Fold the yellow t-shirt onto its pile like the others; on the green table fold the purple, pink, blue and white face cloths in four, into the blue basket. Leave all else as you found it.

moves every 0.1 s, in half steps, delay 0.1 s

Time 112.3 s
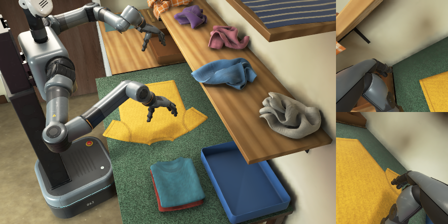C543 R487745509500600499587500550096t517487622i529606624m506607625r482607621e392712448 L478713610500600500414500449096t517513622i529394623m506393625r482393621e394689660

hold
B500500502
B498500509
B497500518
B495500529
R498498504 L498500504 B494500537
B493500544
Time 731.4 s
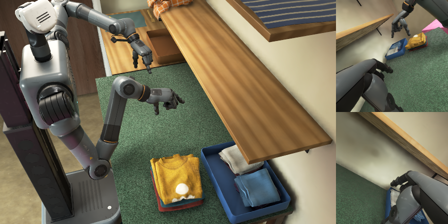C543 R498713486533594510594466509068t517487622i529601625m506544575r487540567e423748442 L466720570510597480427521565070t517512622i529395624m506456575r487460566e363667630

hold
hold
hold
hold
hold
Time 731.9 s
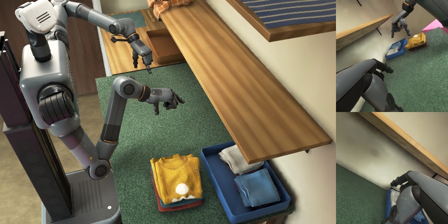C543 R498713486533594510594466509068t517487622i529601625m506544575r487540567e423748442 L466720571510598480427521565070t517512622i529395624m506456575r487460566e363667630

hold
hold
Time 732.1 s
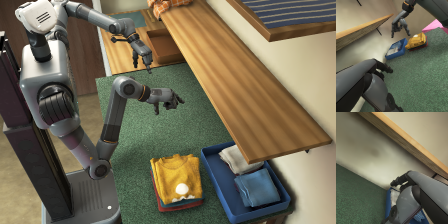C543 R498713486533594510594466509069t517487622i529601625m506544575r487540567e423748442 L466720571510598480427521565070t517512622i529395624m506456575r487460566e363667630

hold
hold
hold
hold
hold
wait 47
done
